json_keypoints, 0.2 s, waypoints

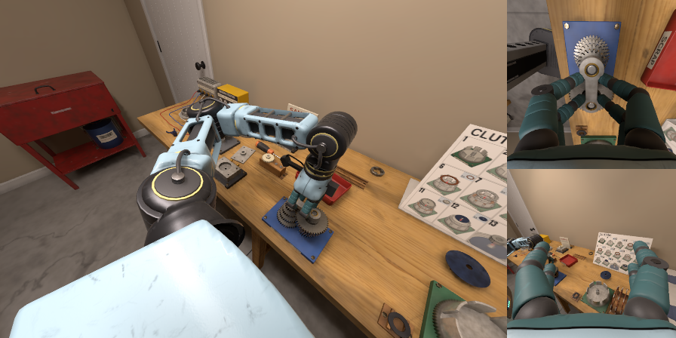R 335 -339 1349, 67 74 -7, 73 -68 -9, 112, tips 19 -66 131, 19 66 131, -19 66 131, -19 -66 131. L 335 209 1005, 0 0 -100, 97 26 0, 18, tips 18 17 130, 19 -17 131, -19 -17 130, -19 17 130. Base. Head 59 46. Camera 94 69 1395, 36 60 -72, 86 -51 0
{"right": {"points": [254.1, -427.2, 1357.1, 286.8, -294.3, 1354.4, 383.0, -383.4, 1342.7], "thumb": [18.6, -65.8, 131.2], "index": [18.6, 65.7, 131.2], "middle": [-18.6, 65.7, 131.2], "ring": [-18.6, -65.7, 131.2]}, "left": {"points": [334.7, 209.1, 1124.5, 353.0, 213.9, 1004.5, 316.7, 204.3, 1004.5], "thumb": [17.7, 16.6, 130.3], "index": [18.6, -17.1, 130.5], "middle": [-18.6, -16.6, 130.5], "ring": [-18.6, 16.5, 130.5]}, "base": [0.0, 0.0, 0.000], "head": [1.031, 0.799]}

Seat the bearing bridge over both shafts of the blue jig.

{"right": {"points": [253.9, -427.1, 1357.1, 286.6, -294.2, 1354.4, 382.8, -383.3, 1342.9]}, "left": {"points": [334.8, 209.0, 1119.2, 346.1, 212.0, 999.2, 324.1, 206.1, 999.2], "thumb": [18.1, 1.0, 123.6], "index": [18.6, 6.8, 119.5], "middle": [-18.6, 7.2, 119.5], "ring": [-18.6, -7.1, 119.5]}, "base": [0.1, 0.0, 0.000]}
